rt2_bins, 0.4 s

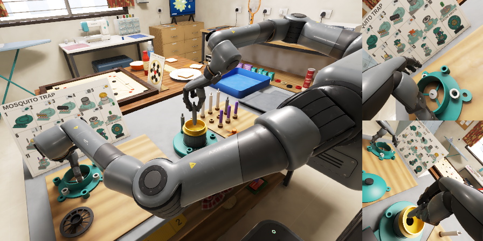R 477 160 225, 0 0 -100, 89 45 0, 9, tips 17 33 123, 25 58 125, 6 59 124, -14 43 56. L 617 601 78, -1 0 -100, -100 1 1, 96, tips 17 23 117, 30 -116 118, 6 -117 119, -19 -117 115. Base. Camera -22 574 598, 68 -48 -55, -60 -80 -4

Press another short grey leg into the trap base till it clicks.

0 115 158 95 129 128 168 255 128 128 128 128 128 128 128 128 128 128 128 128 128 128 128 128 128 128 0 128 128 128 128 128 128 128 128 128 128 128 128 128 128 128
